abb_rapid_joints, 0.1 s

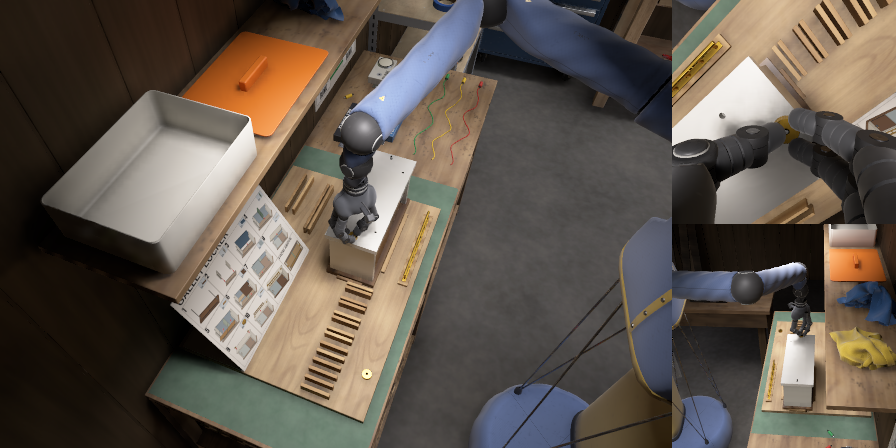R joints 102 32 -115 98 -71 8 119, 794 -168 239, 0 0 -100, 81 59 0, 2, tips 0 -10 173, 15 13 177, -15 15 178. Torso joints 900. Base. Camera 660 635 1332, 14 -59 -79, -98 -21 -1
MoveAbsJ [102.2,31.5,-114.8,97.7,-70.6,7.6,119.4], vmax, fine, tool0;
g_MoveTo 1.8;
Set_thumb [0.0,-10.1,172.7];
Set_index [15.2,13.1,176.7];
Set_middle [-15.2,15.2,177.7];
Set_torso [900.2];
Set_base [0.0,0.0,0.0];

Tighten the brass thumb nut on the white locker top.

MoveAbsJ [101.6,31.9,-114.5,97.8,-70.4,6.8,124.2], vmax, fine, tool0;
g_MoveTo 0.0;
Set_thumb [0.0,2.4,166.9];
Set_index [15.2,0.7,170.6];
Set_middle [-15.2,-1.5,171.1];
Set_base [0.1,0.0,0.0];
